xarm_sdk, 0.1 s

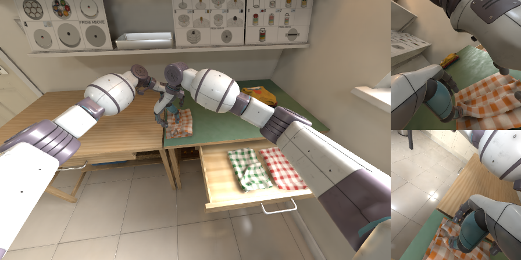R 753 38 862, -1 -25 -97, 4 97 -25, 39, tips 21 28 153, 30 87 154, 6 88 154. L 905 7 862, 2 -25 -97, -6 97 -25, 39, tips 21 -28 153, 30 -88 154, 5 -87 154. Base. Head -9 46. Camera 234 -12 1324, 69 -10 -72, -15 -99 0
right.set_servo_cartesian([752.9, 38.4, 862.5, -165.7, -0.1, 177.7])
right.set_gripper_position(279)
right.move_thumb(20.9, 28.1, 152.9)
right.move_index(30.2, 87.5, 154.3)
right.move_middle(5.5, 87.6, 154.3)
left.set_servo_cartesian([905.1, 7.3, 861.7, -165.4, 0.3, -176.1])
left.set_gripper_position(279)
left.move_thumb(21.0, -28.2, 153.2)
left.move_index(29.9, -88.0, 154.3)
left.move_middle(5.4, -87.4, 154.4)
base.move(0.0, 0.0, 0.0)
head.move(-8.6, 45.8)

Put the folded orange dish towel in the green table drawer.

right.set_servo_cartesian([754.1, 24.9, 867.8, -173.6, -0.5, 177.7])
right.set_gripper_position(281)
right.move_thumb(21.1, 28.2, 153.0)
right.move_middle(5.6, 86.7, 154.3)
left.set_servo_cartesian([904.1, 0.2, 866.9, -173.2, 0.2, -176.1])
left.set_gripper_position(281)
left.move_thumb(21.1, -28.4, 153.2)
left.move_index(29.9, -87.6, 154.3)
left.move_middle(5.5, -87.5, 154.4)
base.move(0.0, 0.1, 0.0)
head.move(-8.7, 45.8)
